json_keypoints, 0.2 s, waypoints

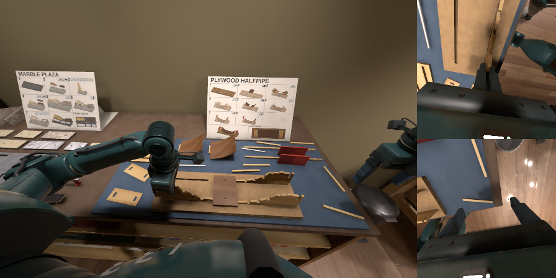R 470 -378 1012, -1 -1 -100, 21 -98 1, 96. L 323 195 956, -1 5 -100, -98 -20 0, 5. Base. Head 15 41. Camera 111 21 1383, 73 19 -66, 25 -97 0
{"right": {"points": [470.8, -376.9, 1131.9, 457.8, -321.6, 1011.2, 481.9, -435.2, 1012.5]}, "left": {"points": [323.7, 189.3, 1076.2, 310.2, 192.5, 956.3, 335.0, 197.5, 956.3]}, "base": [0.0, 0.0, 0.000], "head": [0.255, 0.724]}

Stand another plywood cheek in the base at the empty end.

{"right": {"points": [470.2, -377.7, 1132.0, 457.6, -321.5, 1011.8, 481.7, -435.1, 1012.3]}, "left": {"points": [323.6, 189.7, 1070.7, 312.4, 193.2, 950.8, 332.5, 197.2, 950.8]}, "base": [-0.5, 0.1, 0.000]}
